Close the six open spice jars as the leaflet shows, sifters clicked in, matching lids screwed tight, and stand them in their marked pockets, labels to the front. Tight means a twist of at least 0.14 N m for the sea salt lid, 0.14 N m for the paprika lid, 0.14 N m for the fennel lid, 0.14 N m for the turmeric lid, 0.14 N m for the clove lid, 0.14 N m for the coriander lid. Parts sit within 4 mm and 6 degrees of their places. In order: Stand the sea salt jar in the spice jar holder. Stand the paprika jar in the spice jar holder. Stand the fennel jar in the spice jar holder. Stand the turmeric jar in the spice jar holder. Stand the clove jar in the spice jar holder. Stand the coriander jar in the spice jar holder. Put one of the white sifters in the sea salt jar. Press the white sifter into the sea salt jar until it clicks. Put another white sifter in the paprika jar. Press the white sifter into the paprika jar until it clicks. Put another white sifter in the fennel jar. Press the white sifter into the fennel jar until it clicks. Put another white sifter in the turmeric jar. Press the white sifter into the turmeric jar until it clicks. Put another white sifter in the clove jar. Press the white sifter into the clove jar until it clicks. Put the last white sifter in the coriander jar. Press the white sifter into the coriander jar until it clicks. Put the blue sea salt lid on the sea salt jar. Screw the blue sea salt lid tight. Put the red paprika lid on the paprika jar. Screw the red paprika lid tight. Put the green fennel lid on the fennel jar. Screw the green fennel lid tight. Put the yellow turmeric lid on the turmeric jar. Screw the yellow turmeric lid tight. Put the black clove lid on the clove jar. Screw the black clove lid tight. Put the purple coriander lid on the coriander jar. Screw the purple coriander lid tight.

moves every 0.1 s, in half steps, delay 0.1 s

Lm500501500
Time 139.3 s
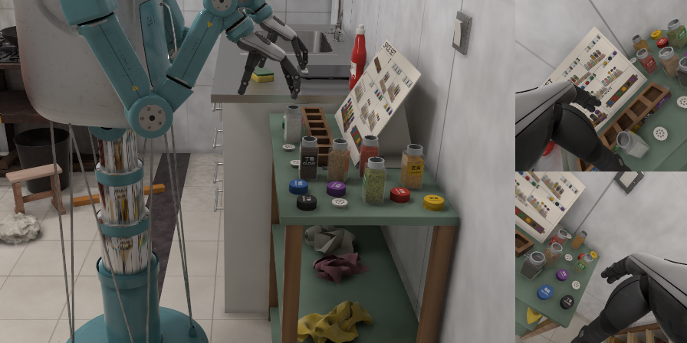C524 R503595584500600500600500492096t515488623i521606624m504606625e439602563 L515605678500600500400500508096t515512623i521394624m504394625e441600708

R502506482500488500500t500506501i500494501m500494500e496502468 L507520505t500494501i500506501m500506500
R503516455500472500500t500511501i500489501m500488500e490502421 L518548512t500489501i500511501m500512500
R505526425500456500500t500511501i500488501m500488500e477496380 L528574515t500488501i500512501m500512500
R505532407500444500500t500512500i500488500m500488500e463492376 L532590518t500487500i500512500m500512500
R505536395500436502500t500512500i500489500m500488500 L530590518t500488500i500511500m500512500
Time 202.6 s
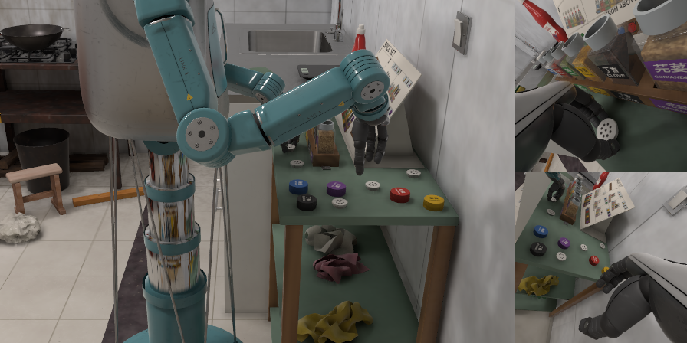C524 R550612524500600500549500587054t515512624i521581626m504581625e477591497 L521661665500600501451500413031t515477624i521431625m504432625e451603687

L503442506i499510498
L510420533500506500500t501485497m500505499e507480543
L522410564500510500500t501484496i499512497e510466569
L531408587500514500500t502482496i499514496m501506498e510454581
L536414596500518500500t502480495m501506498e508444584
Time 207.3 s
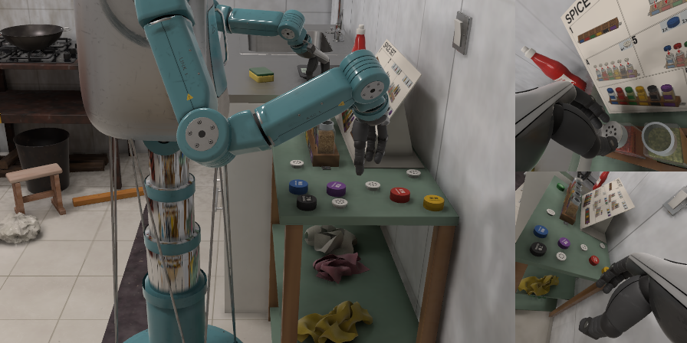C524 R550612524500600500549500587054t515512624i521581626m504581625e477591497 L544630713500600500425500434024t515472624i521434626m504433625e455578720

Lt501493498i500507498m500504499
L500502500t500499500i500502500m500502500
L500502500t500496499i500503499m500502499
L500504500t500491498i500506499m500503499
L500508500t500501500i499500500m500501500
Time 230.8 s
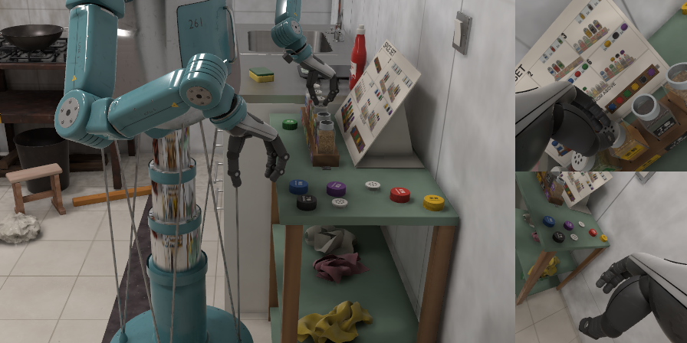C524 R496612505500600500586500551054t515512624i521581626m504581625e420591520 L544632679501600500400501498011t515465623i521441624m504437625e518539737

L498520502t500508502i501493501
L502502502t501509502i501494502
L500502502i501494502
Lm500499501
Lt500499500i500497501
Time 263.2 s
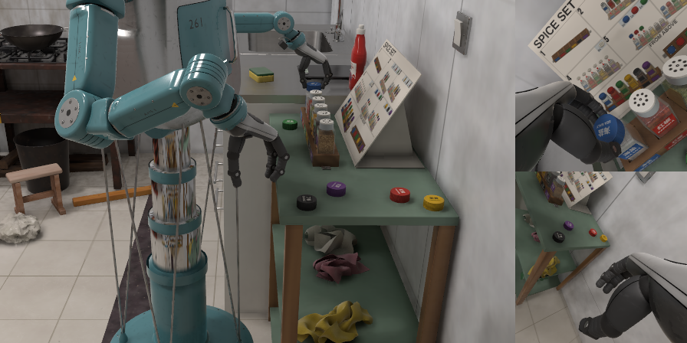C524 R496612505500600500586500551054t515512624i521581626m504581625e420591520 L544634731501600500400501509040t516481624i522426625m504427625e449579725

L500502500498608500500e573488536
L500502498498610500500
L500502498500610500500
L500502498500610500500
L500502498500610502500
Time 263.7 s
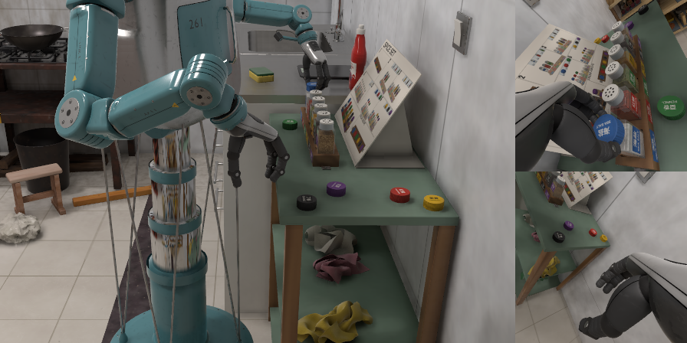C524 R496612505500600500586500551054t515512624i521581626m504581625e420591520 L544634731501600499452501588039t515481624i521426625m504427625e468572737

L500502498502610502500
L500502500502610502500e602456510
L498502500500608502500
L498502500500602502500
L498500500502586500500
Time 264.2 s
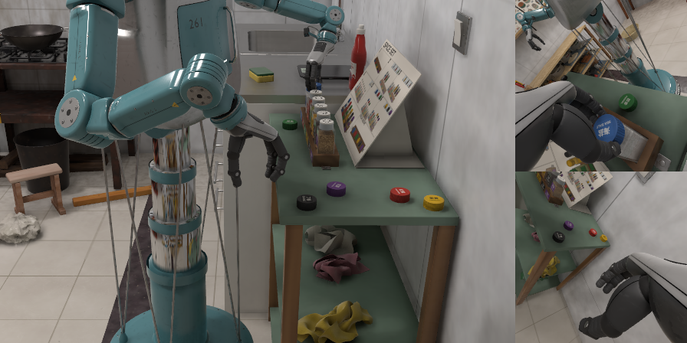C524 R496612505500600500586500551054t515512624i521581626m504581625e420591520 L543634730500600499548501588039t515481624i521426625m504428625e495563740

L498500500502566500500
L498500500500538500500
hold
hold
hold
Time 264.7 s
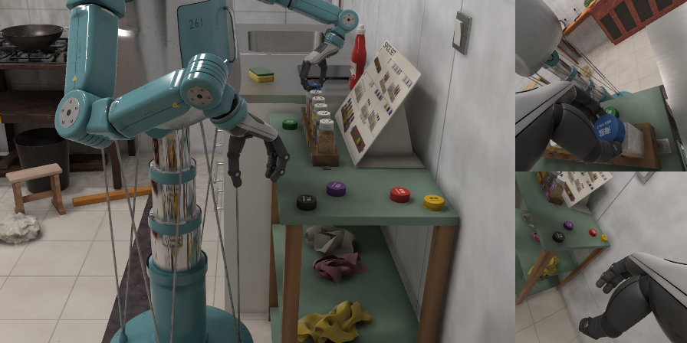C524 R496612505500600500586500551054t515512624i521581626m504581625e420591520 L543634731500600500584501554039t517482625i521426625m503428625e503560739

Lt497483496m501505498
hold
L498502502
hold
L498500500
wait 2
L498500500500516500500t497477495i500515497m501507498
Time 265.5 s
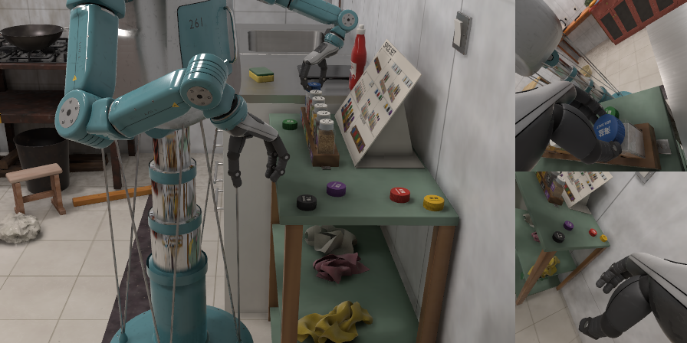C524 R496612505500600500586500551054t515512624i521581626m504581625e420591520 L543634731499600500584501554039t516482624i521427625m504428625e503560739

L498500500500530500500t497476494i500515496
L500500500500536502500
L500500500500536500500
L500500500500536500500
L498500500500534500500
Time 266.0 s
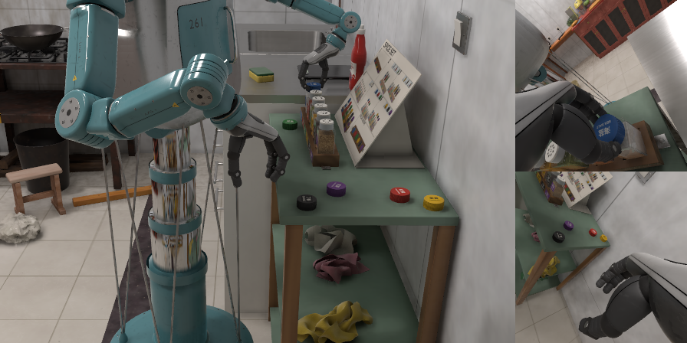C524 R496612505500600500586500551054t515512624i521581626m504581625e420591520 L543635731499600500594501534039t516481624i521427625m504428625e505558739

L498500502500522500500
Lt493476494
hold
Lt491476494
Lt495482497i500511498m501505499
Lt498494499i500504499m500502499
L498498500t500501500i500499500m500499500
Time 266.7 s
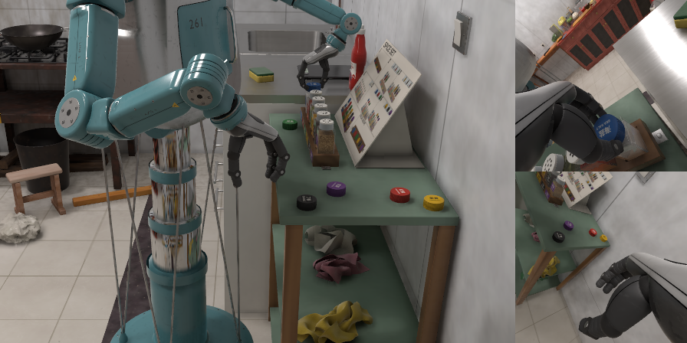C524 R496612505500600500586500551054t515512624i521581626m504581625e420591520 L543634731499600500598500519039t520482624i521427625m504428625e506557739

L500496500t500501500
L500492500t500501500i500498500m500498500e504486503
L500472500t500501500i500497500m500497500e499478508
L503452492500498500500t499505500i500494500m500492500e495480509
L512458448500484500500t497510500i500490500m500488500e512472503
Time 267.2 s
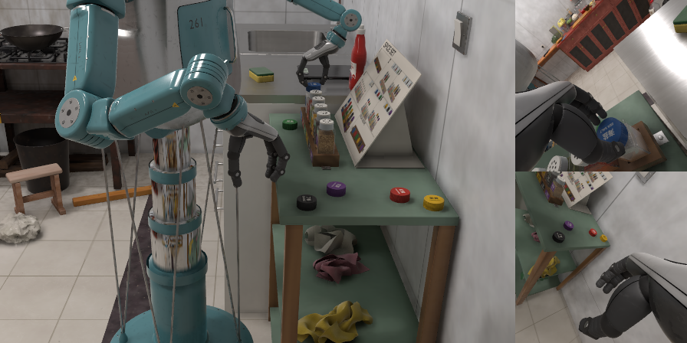C524 R496612505500600500586500551054t515512624i521581626m504581625e420591520 L543630731499600500598501519045t520485625i521424625m503425625e506554740

L522476403500468500500t496508500e533476492
L529492376500452500500t497504500
L535500369498442500500t498501500i500498500m501498500
L532506367498434500500
L532510367498426498500t499500500
